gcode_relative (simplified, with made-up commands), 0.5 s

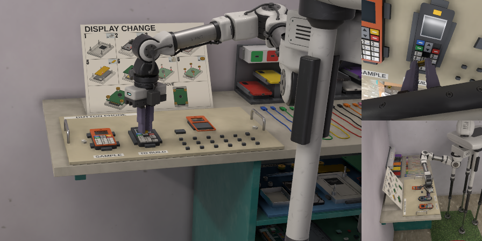R 681 107 56, 0 0 -100, -3 -100 0, 14. Base. Camera -525 1120 633, 68 -65 -33, -68 -73 3

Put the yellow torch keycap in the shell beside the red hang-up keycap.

G91 G1 X17.9 Y-31.3 Z-9.8 A-0.1 B-0.1 C-22.4 S9.1
